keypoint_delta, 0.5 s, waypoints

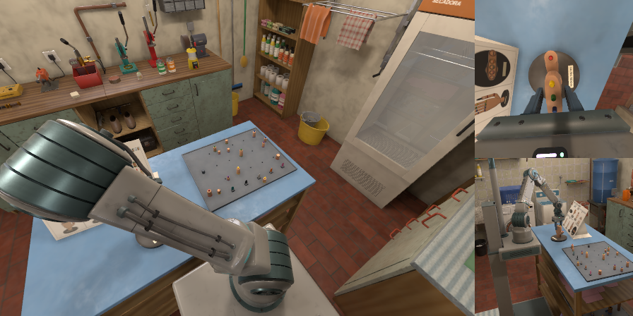R -335 666 311, 0 100 0, 73 0 -69, 42. Base. Camera 776, 0 74 68, 100 0 0

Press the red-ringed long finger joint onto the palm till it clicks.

R506459505492499488506499507 B500500500
